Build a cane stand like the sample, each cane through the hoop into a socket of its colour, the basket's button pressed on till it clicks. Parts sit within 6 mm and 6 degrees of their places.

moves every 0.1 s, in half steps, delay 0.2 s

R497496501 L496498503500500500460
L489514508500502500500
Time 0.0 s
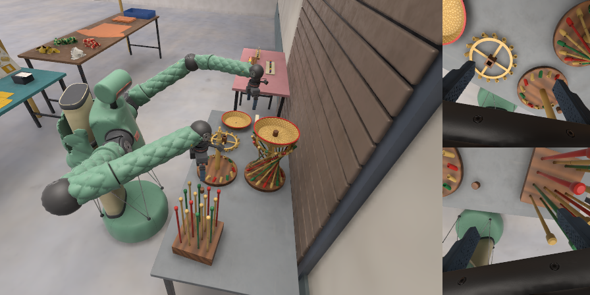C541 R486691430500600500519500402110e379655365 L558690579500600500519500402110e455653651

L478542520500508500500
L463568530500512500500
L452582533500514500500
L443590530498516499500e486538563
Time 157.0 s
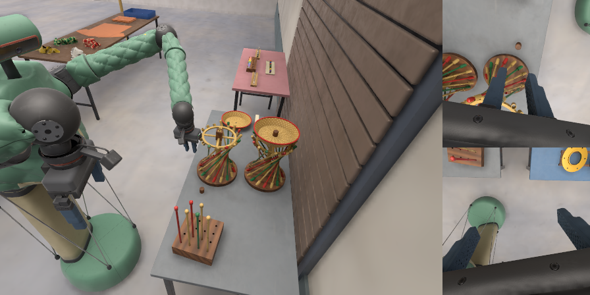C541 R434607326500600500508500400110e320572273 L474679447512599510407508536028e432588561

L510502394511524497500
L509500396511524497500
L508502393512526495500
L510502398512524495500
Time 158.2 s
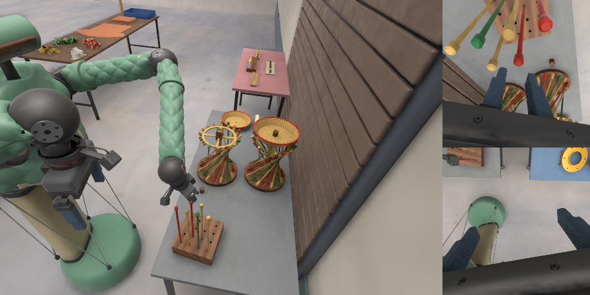C541 R434607326500600500508500400110e320571274 L480689391524594523432500573028e441594497

hold
L496498500
hold
L496498503
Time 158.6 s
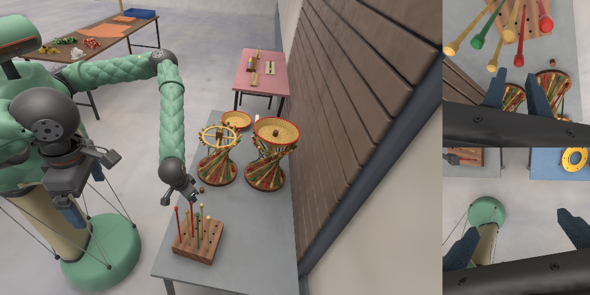C541 R434607326500600500508500400110e320571274 L480689391524594523432500573028e441595496

hold
hold
L496496503
hold
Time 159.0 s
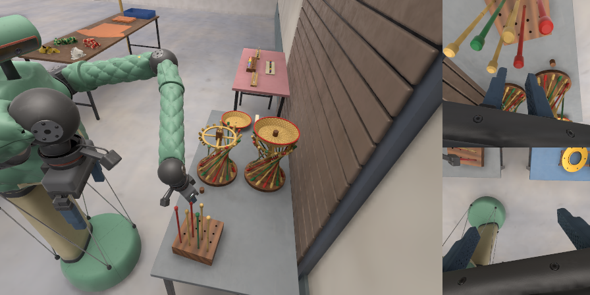C541 R434607326500600500508500400110e320571274 L480689391524594523432500573028e441595496

hold
L497520501
L496540503
L496542503
L496532503
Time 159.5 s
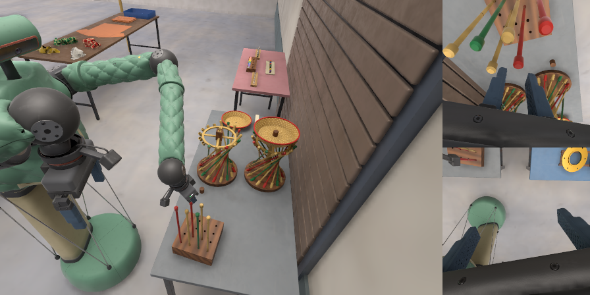C541 R434607326500600500508500400110e320571274 L480691391524594523432500573028e441596496

L496520503
hold
hold
L496494503500502500480
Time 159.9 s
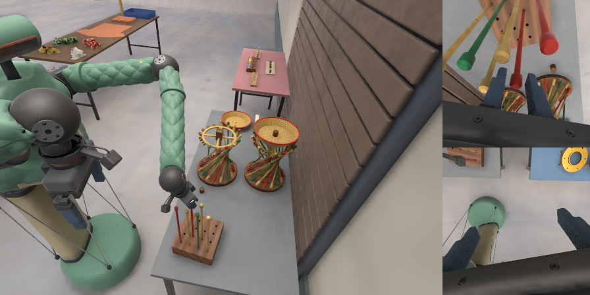C541 R434607326500600500508500400110e320571274 L480699391524594523431500573028e442600495

hold
hold
hold
hold
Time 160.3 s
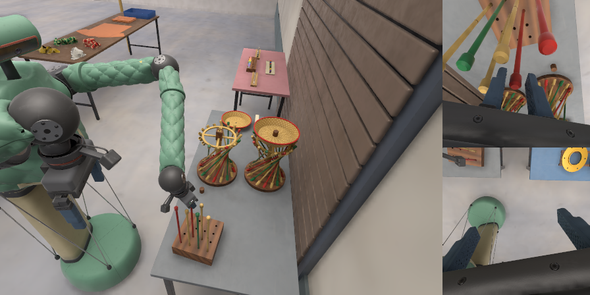C541 R434607326500600500508500400110e320571274 L479699391524594523432500573028e442600495

hold
hold
hold
L499492502
L499468502
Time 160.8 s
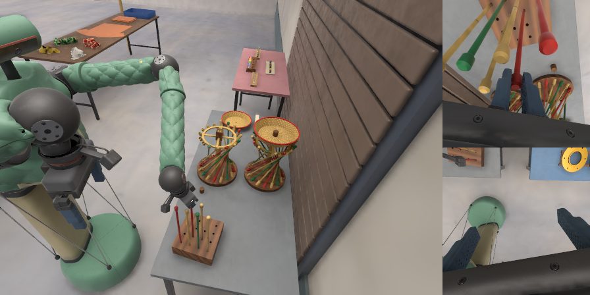C541 R434607326500600500508500400110e320571274 L479699391524594523432500573015e442600495

L496440503
L496418503
L496406507498498499500
L495412522498496499500
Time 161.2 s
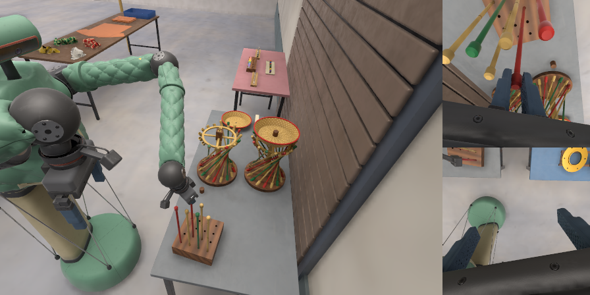C541 R434607326500600500508500400110e320571274 L480691391524594523432500573015e441597496

L493426542498494499500
L492440569496490500500
L492446587494488499500
L490448599492486498500e489470587
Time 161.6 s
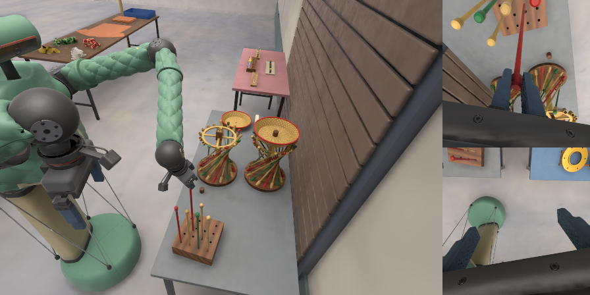C541 R434607326500600500508500400110e320571274 L479675395525594522430501572015e439587503

L488450598491486500500e486472585
L485448599493486501500
L485448599494486499500
L489450596494486499500
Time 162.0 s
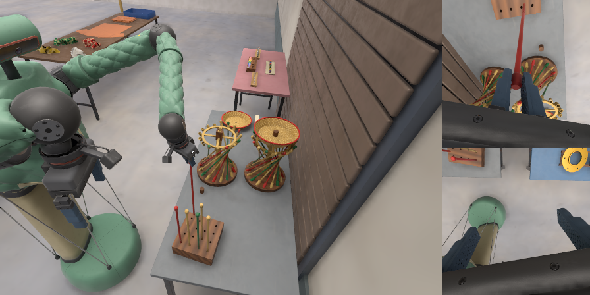C541 R434607326500600500508500400110e320571274 L477663417523596518423507563015e436578524

L489450596494486499500
L488450598494486499500
L489448601492486498500
L489448601492486498500
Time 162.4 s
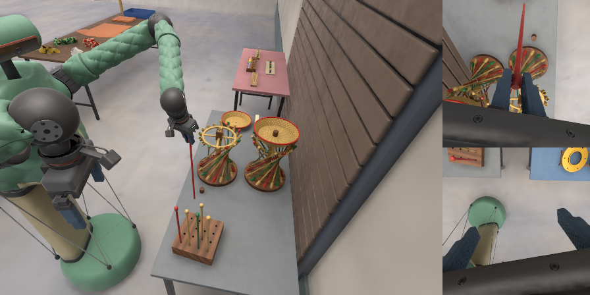C541 R434607326500600500508500400110e320571273 L475653438523596516417511555015e430573546

L488448598494486499500e459490580
L487450595494486499500e456490576
L487448595494486499500e453496579
L488448598491486500500e450502580
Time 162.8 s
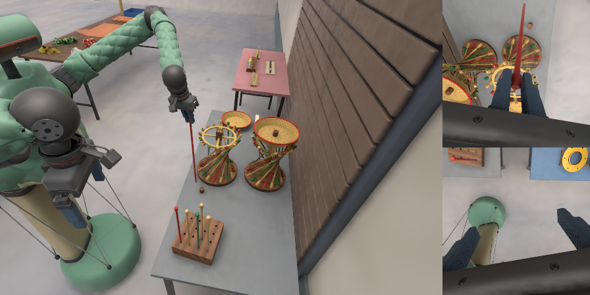C541 R434607326500600500508500400110e320572273 L474642459522597513412515545015e420570568

L490450599492486498500
L490448599494486499500
L487450600494486499500
L487450600492484498500
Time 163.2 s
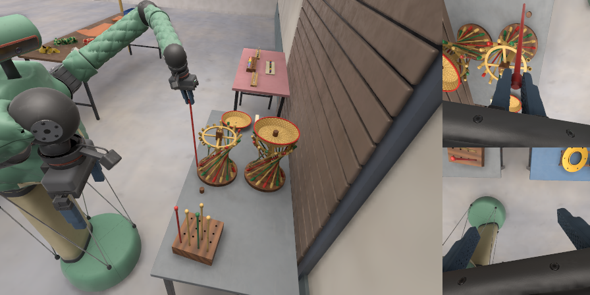C541 R434607326500600500508500400110e320572273 L472632480522597509408518535015e407569588

L488454598492484498500e443510563
L489456601492484498500
L487460604492484498500
L486470606491482500500
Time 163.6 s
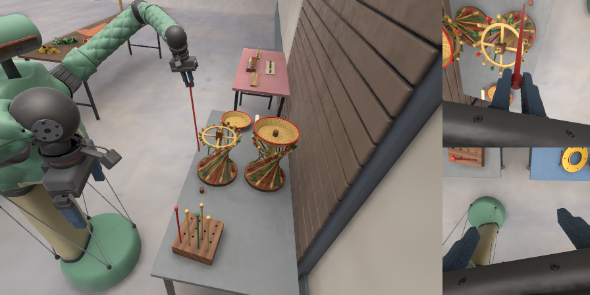C541 R434607326500600500508500400110e320572273 L470621501523597506405521523015e393571604

L486476606489482499500e439530558
L485484608490480497500e438532555
L486490610490478497500e436540556
L486498606489480499500e441544550
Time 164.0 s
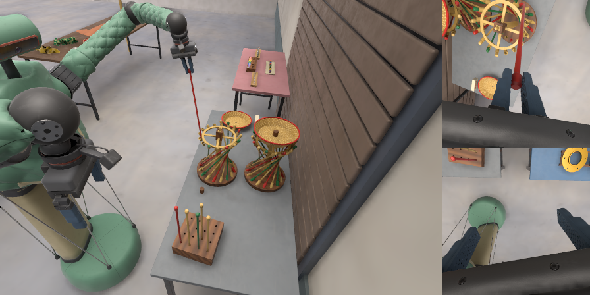C541 R434607326500600500508500400110e320572273 L468616524523597502403523508015e379576619

L485504608488478498500e437548550
L485510608488476496500e435552549
L484518610488476496500e438556544
L483524607488476498500e438556539
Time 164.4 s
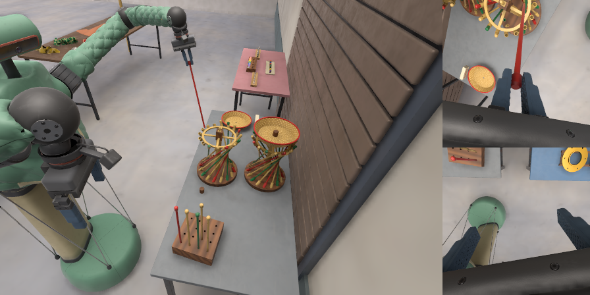C541 R434607326500600500508500400110e320572273 L465616547525597497404525490015e363586632

L482528604486476497500e438556535
L484532601486476497500e441552529
L486534597488476498500
L494538574490480497500
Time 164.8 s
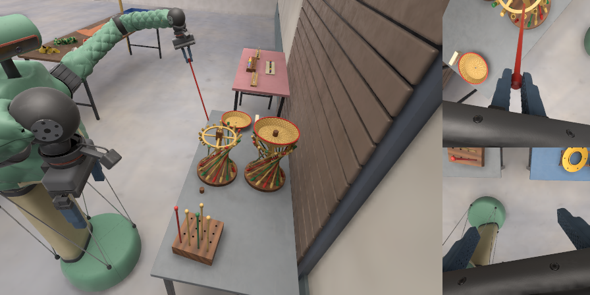C541 R434607326500600500508500400110e320572273 L463622569528596492408525471015e347598642

L500544546494486499500
L506544519
L508534498500498500500
L505518491
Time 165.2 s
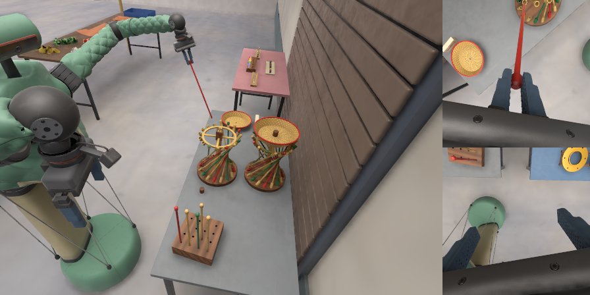C541 R434607327500600500508500400110e321572273 L462632584530595489413523457015e337608646

hold
hold
hold
L497496501498500499500
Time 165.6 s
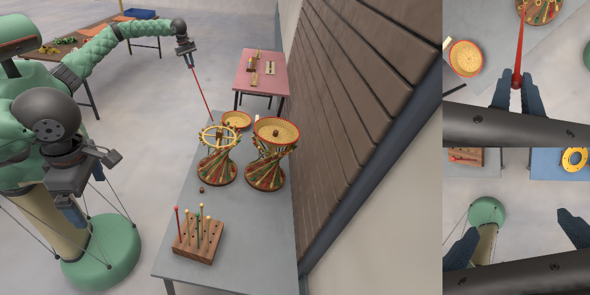C541 R434607326500600500508500400110e321572273 L464636583530595490413523457015e337610646

hold
L497502496499500497500
L493510487500498496500
L494518481500498496500
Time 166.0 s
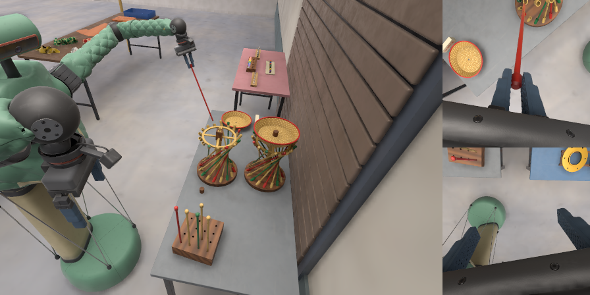C541 R434607327500600500508500400110e321572273 L463635583531595489413523457015e337610647

L502524480
L514536478498500499500
L528556470e540488490
L538570464
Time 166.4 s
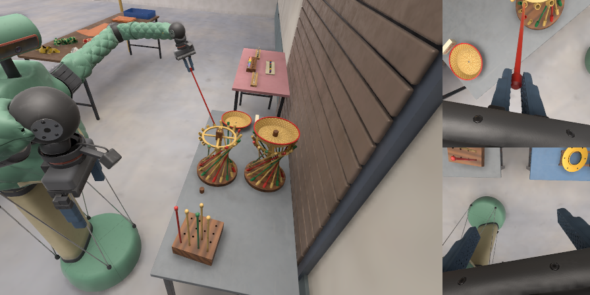C541 R434607326500600500508500400110e321572273 L464640579533594489414525456015e337611647

L544580460
L545586459
L542586459
L541584458e569498478
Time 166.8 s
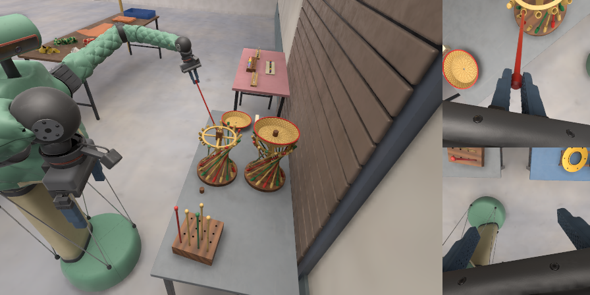C541 R434607326500600500508500400110e321572273 L473657571532594489414525456015e346610645

L542584457e573494474
L543582458
L544584460
L544584460
